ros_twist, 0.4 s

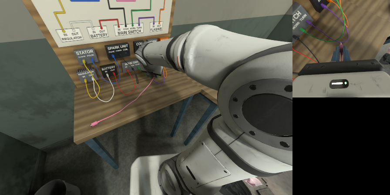R 526 52 932, 56 -28 -78, -46 -89 -1, 11. Base. Camera 5 144 1255, 71 -5 -70, -7 -100 0

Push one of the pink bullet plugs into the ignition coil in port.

twist: {linear: {x: 0.096, y: 0.035, z: 0.068}, angular: {x: -0.01, y: -0.01, z: 0.68}}
gripper: {position: 0.000}
cmd_vel: {linear: {x: 0.000, y: 0.000}, angular: {z: 0.000}}
